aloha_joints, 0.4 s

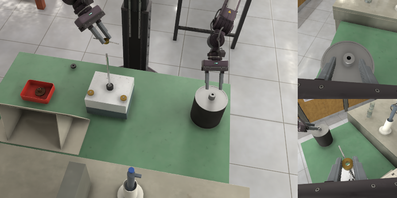R joints 99 52 -89 120 -44 2 -81, 497 1 1189, 35 69 -64, 89 -45 0, 23. L joints 84 103 -123 116 -1 -23 -90, 457 477 960, 75 14 -64, 18 -98 0, 50. Torso joints 815. Base. Camera 1376 309 2025, -59 -8 -80, -18 98 4
[1.459, 1.799, -2.148, 2.027, -0.011, -0.406, -1.572, 0.45, 1.721, 0.912, -1.552, 2.091, -0.765, 0.036, -1.410, 0.21, 0.815, 0.000, 0.000, 0.000]

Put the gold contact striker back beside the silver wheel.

[1.458, 1.793, -2.149, 2.030, -0.009, -0.413, -1.570, 0.45, 1.720, 0.917, -1.553, 2.091, -0.764, 0.039, -1.414, 0.00, 0.815, 0.000, 0.000, 0.000]
